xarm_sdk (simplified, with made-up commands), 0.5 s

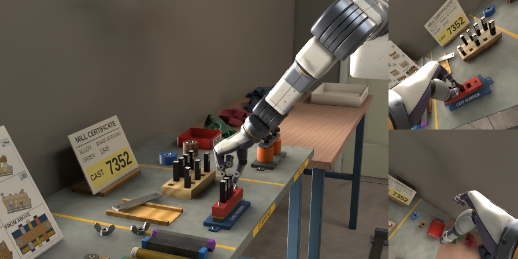R 625 8 1422, 0 0 -100, 100 0 0, 96, tips 15 -12 123, 21 106 124, 4 106 125, -13 107 122, -28 104 102. L 365 397 951, 3 0 -100, -100 -3 -3, 2, tips 15 -35 124, 16 -59 125, 7 -45 63, -10 -43 56, -22 -41 51. Camera -110 1696 1460, 39 -88 -27, -91 -40 0
right.set_servo_cartesian([624.8, 7.9, 1421.8, 180.0, 0.0, 90.0])
right.set_gripper_position(850)
right.move_thumb(14.9, -12.0, 123.1)
right.move_index(21.1, 105.6, 124.2)
right.move_middle(3.9, 106.3, 125.3)
right.move_ring(-12.6, 106.7, 121.6)
right.move_little(-28.1, 104.4, 102.2)
left.set_servo_cartesian([365.5, 397.1, 950.5, -178.5, 0.0, -88.4])
left.set_gripper_position(17)
left.move_thumb(14.9, -34.9, 124.2)
left.move_index(15.8, -58.6, 125.2)
left.move_middle(6.9, -45.2, 63.0)
left.move_ring(-10.0, -43.3, 55.8)
left.move_little(-21.7, -41.4, 51.1)

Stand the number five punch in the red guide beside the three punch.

right.set_servo_cartesian([625.0, 8.2, 1421.7, 180.0, 0.0, 90.0])
left.set_servo_cartesian([365.3, 397.2, 949.8, -178.6, 0.0, -88.4])
left.set_gripper_position(59)
left.move_thumb(14.7, -31.0, 124.3)
left.move_index(14.7, -62.4, 125.5)
left.move_middle(6.9, -44.6, 63.1)
left.move_ring(-10.3, -42.7, 55.9)
left.move_little(-21.0, -40.6, 51.8)
